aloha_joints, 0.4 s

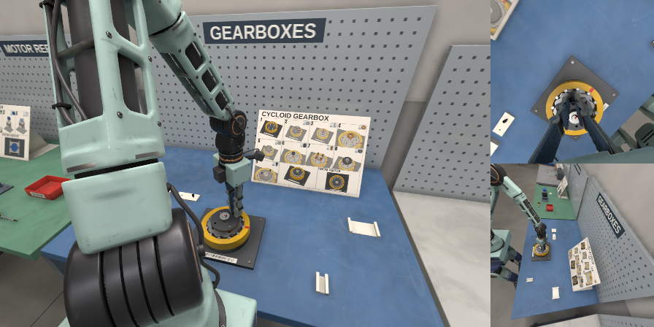R joints -37 29 -35 129 33 31 12, 394 37 100, 0 0 -100, -59 -81 0, 14. Torso joints 441. Base. Camera -72 -148 584, 80 25 -54, 28 -96 -3
[-0.644, 0.509, -0.614, 2.255, 0.575, 0.532, 0.209, 0.10, 0.441, 0.000, 0.000, 0.000]

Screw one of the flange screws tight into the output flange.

[-0.552, 0.486, -0.505, 2.250, 0.490, 0.507, -0.232, 0.00, 0.442, 0.000, 0.000, 0.000]
